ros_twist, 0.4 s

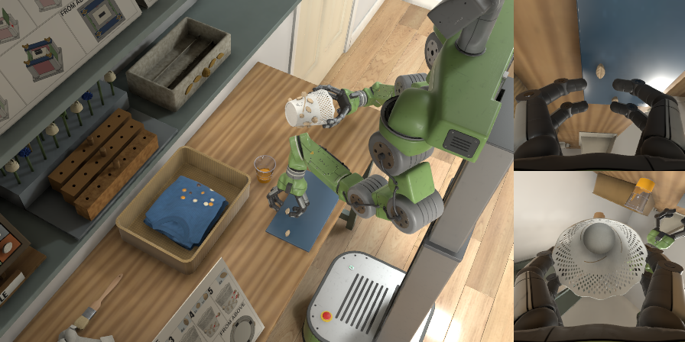R 437 -246 162, 57 81 14, -74 58 -35, 112, tips 18 -64 147, 18 64 147, -18 64 147, -18 -62 147. L 373 133 36, -2 34 -94, -100 -7 0, 33, tips 19 24 131, 18 -24 130, -18 -24 130, -18 24 130. Base. Camera -22 1138 1606, 28 -55 -78, -87 -49 3

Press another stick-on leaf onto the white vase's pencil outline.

right_twist: {linear: {x: 0.000, y: 0.000, z: 0.000}, angular: {x: 0.00, y: 0.00, z: 0.00}}
right_gripper: {position: 0.097}
right_thumb: {thumb_x: 0.000, thumb_y: 0.000, thumb_z: 0.000}
right_index: {index_x: 0.000, index_y: 0.000, index_z: 0.000}
right_middle: {middle_x: 0.000, middle_y: 0.000, middle_z: 0.000}
right_ring: {ring_x: 0.000, ring_y: 0.000, ring_z: 0.000}
left_twist: {linear: {x: -0.005, y: 0.006, z: -0.030}, angular: {x: 0.00, y: 0.00, z: 0.00}}
left_gripper: {position: 0.022}
left_thumb: {thumb_x: 0.000, thumb_y: -0.014, thumb_z: 0.000}
left_index: {index_x: 0.000, index_y: 0.013, index_z: 0.000}
left_middle: {middle_x: 0.000, middle_y: 0.012, middle_z: 0.000}
left_ring: {ring_x: 0.000, ring_y: -0.012, ring_z: 0.000}
cmd_vel: {linear: {x: 0.000, y: 0.000}, angular: {z: 0.000}}
